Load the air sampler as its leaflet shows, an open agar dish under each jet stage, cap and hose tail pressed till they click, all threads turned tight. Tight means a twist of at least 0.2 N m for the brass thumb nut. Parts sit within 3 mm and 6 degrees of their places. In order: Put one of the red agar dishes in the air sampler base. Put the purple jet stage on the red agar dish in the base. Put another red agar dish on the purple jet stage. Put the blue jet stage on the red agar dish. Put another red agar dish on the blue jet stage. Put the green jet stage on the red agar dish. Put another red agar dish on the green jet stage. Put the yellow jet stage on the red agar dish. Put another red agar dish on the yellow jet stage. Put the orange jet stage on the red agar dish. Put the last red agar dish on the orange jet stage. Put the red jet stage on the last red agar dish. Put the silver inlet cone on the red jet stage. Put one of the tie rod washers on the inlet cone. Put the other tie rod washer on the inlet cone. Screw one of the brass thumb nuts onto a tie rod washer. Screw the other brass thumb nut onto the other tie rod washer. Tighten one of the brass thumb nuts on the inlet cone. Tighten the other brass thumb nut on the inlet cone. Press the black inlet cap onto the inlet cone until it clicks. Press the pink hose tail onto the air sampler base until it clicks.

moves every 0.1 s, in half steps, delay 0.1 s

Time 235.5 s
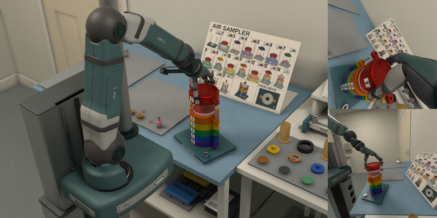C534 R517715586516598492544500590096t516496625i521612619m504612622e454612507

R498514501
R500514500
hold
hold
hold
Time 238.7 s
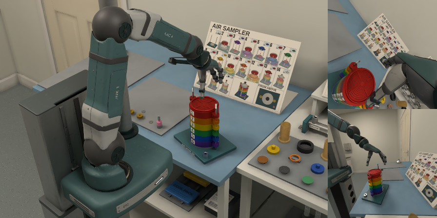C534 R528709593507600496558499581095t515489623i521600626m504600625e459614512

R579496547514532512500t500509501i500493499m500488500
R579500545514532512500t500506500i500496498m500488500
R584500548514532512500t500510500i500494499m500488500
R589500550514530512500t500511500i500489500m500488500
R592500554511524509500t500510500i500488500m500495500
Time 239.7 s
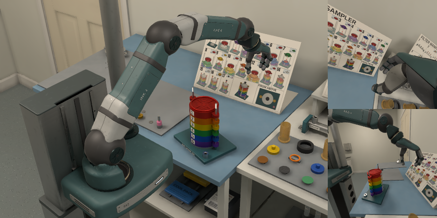C534 R571708621491599512585501552044t515516625i521575625m504575625e490639537

R534500521t501518497i500489498m500495499
R515498508501500498500t500496501i500505501m500503501
hold
hold
hold
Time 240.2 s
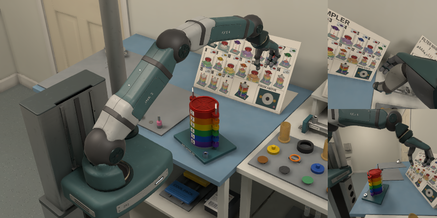C534 R576708623492599512585500552042t515519625i521575625m504576625e493644540

R501500498 B499500501
B495500501
B490500501
B483500501
B477500502
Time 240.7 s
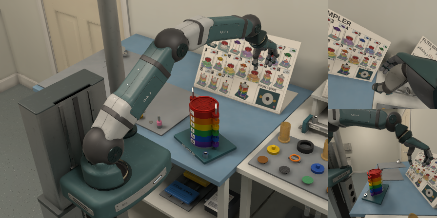C534 R573708626492599512585500552043t515518625i521576625m504576626e490643542

R498500501 B471500502
B466500502
B461500503
B455500504
B450500504
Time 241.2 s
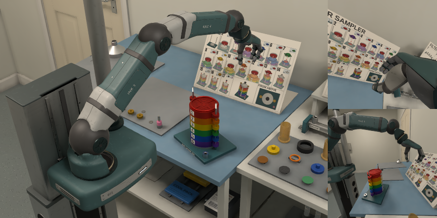C534 R558708640492599512585500553043t515518625i521576625m504576626e476643555

B446500504
B442500504
B439500505
B435500505
B432500505
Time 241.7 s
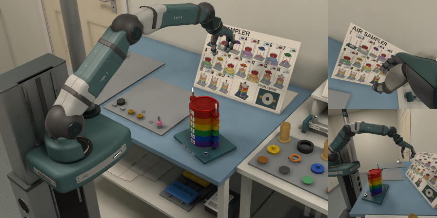C534 R533708663492599512584500554043t515518625i521576625m504576626e453643577

B429500505
B427499506
B425499506
B424499505
B424500504
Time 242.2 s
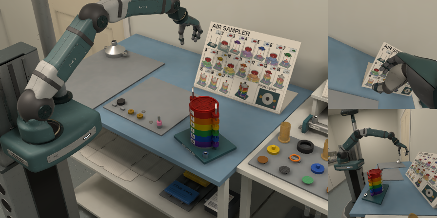C534 R501708691492599512583500556043t515518625i521576625m504576626e423643603

B423500504
B423500505
B424499507
B425499506
B426500504
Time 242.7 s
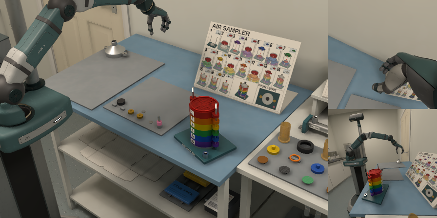C534 R468708719491599512582500558043t515518625i521576625m504576626e391643630

B428500503
B431500505
B434499506
B437500505
B441500503
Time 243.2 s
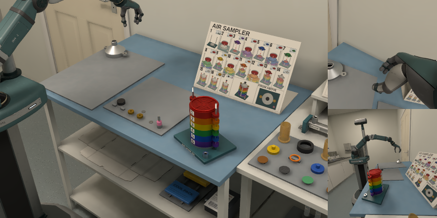C534 R438708744491599512581500559043t515518625i521576625m504576626e362643653

B445500503
B449500505
B454500504
B459500503
B464500503
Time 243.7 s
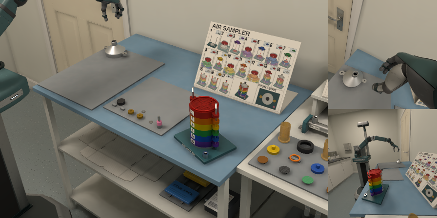C534 R416708761491599512580500560043t515518625i521576625m504576626e341643669

B469500502
B475500502
B481500502
B486500501
B492500500
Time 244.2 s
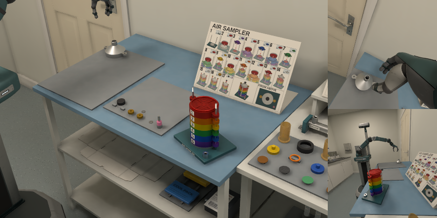C534 R405708769491599512580500561043t515518625i521576625m504576626e331643677

hold
hold
hold
hold
hold
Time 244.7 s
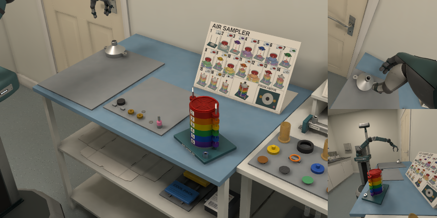C534 R404708769491599512580500560043t515518625i521576625m504576626e330643678

hold
R506516505
R512536513
R519560521
R525574528
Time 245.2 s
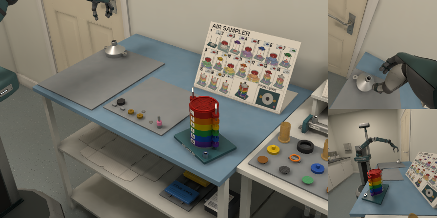C534 R407715772491599511580501560043t515518625i521576625m504576626e333649680

R528584529
R530588530
R528584529
R525578526
R518560518
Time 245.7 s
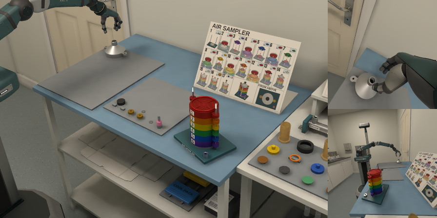C534 R414737780491599511580501560043t515518625i521576625m504576626e340671688

R509542510
R503520503
hold
hold
R500512500
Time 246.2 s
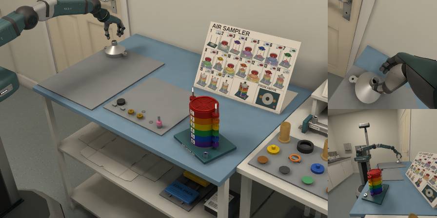C534 R415743781491599511580500560043t515518625i521576625m504576626e341677689

R500524500
R500530500
R499528498
R498528499501500498500
R498526499
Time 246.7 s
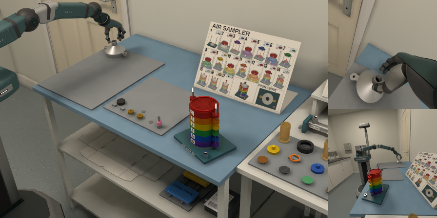C534 R415750781491599512580500560043t515518625i521576625m504576626e341680690

R500516500
hold
R500498500500500500500
Rt500507500i500495500m500495500
hold
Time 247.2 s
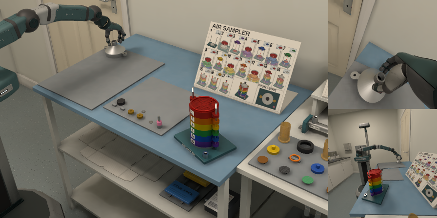C534 R415752781492599512580499561042t515519625i521575625m504575626e341680690

Rt500507500i500495500m500494500
Rt500506500i500495500m500494500
Rt500501500i500495500m500494500
Ri500495500m500494500
Ri500495500m500494500
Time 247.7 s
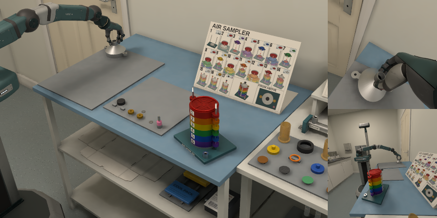C534 R415752781492599512580499561026t515525625i521567625m504566626e341680690

Ri500495500m500499500
Rt500503499i500499499m500499499
Rt501513497i500495498m500497498
Rt501521494i500490496m500493497
Ri500489497
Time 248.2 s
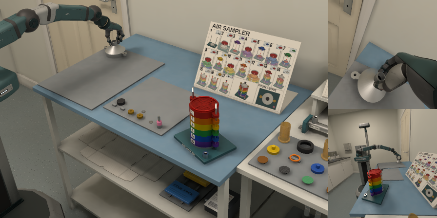C534 R415752781492599512580499561023t516527624i521564625m504564625e341680690

Ri499489497
hold
hold
hold
hold
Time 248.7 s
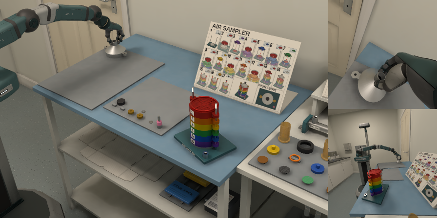C534 R415752781492599512580499561022t515527624i521564625m504564625e341680690

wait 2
R500476500
R498452501
R498422499t502519494i500488496m501492497
R496402495
R493392483t502521493i499486495
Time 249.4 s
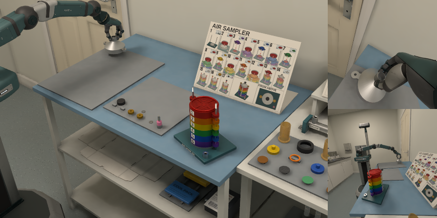C534 R415741781492599512580499561022t515527624i521564625m504564625e340673689

R487396471t502524493i499485495m500491497
R478402455500502500500t502525492i499484495
R472410442m500490496
R467414435499504502500i498484494
R467416435499504502500
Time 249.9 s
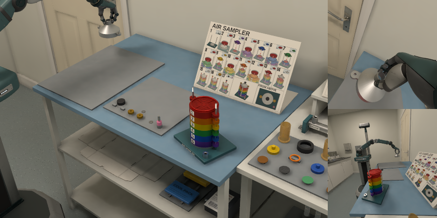C534 R410716770492599513580499559021t515528624i522564625m504564625e333646678

R468420437
R471426440500502500500
R477440451500502500500
R486458467
R493480483
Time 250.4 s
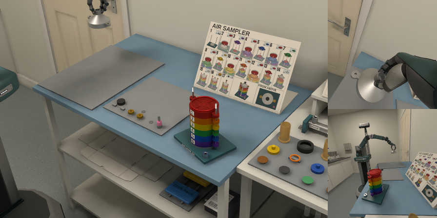C534 R403697756493599513582499557021t515527624i521564625m504564625e324630667

R498494494499500502500
hold
hold
R500498500500500500500
hold
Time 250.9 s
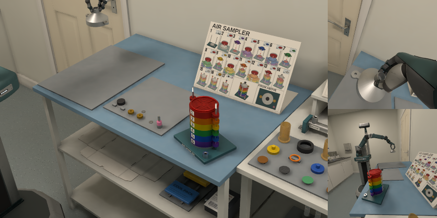C534 R402696755492599512582500557021t515527624i521564625m504564625e324630666

B500500496
B500500485
B500500468
B500500452
R501500496 B500500439
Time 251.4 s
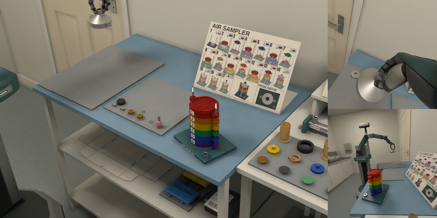C534 R411696744493599513587500550021t515527624i521564625m504564625e326630662

B500500432
R501498498 B500500429
B500500431
B500500437
B500500447
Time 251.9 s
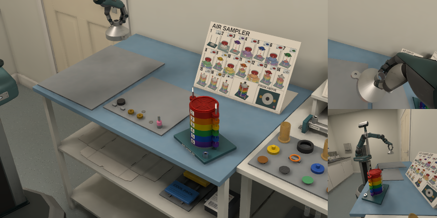C534 R434696706496599514596500527021t515528624i521564625m504564625e331630648

R498498501 B500500461
B500500478
R497498503 B501500493
B506500501
B513500503
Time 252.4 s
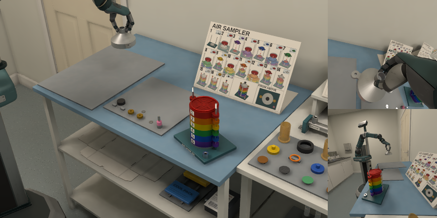C534 R438696694497599514598500520021t515528624i521564625m504564625e332630643

B520500504
B527500504
B534500505
B540500506
B546500507
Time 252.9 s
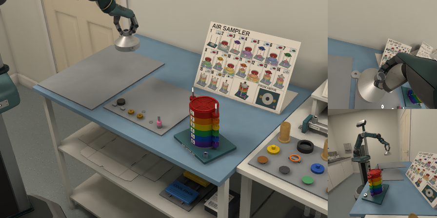C534 R445696683497599514598500521021t515528624i521564625m504564625e339630631

B552500507
B557500508
B561501509
B565501510
B569501509
